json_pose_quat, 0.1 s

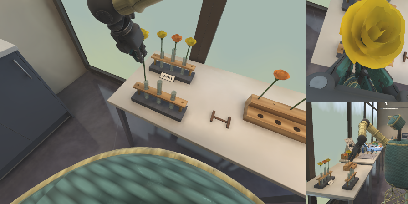R 531 268 301, 50 -5 -87, -8 -100 1, 5. Camera 119 30 601, 57 25 -79, 41 -91 0
{"arm": {"position": [0.531, 0.268, 0.301], "rotation": [0.017, 0.965, -0.036, 0.258], "gripper": 0.005}}

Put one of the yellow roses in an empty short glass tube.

{"arm": {"position": [0.535, 0.268, 0.286], "rotation": [0.016, 0.965, -0.036, 0.259], "gripper": 0.007}}
